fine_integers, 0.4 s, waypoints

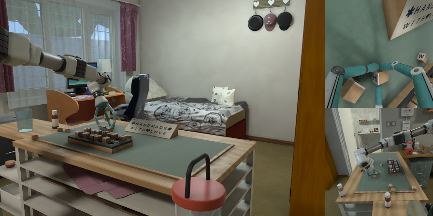R 495 -592 27, -55 -30 -78, -83 11 55, 26, tips 0 -7 200, 6 4 200, -39 23 200. Base. Camera -1010 -601 398, 97 -18 -17, -19 -98 0
49477,-59239,2722,17309,-17669,-2373,2612,0,-652,19960,589,381,19968,-3878,2251,19960,0,0,0

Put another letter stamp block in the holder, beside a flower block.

49491,-59244,2745,17315,-17670,-2371,2206,0,-630,19950,550,327,19955,-3489,2042,20071,-5,17,1
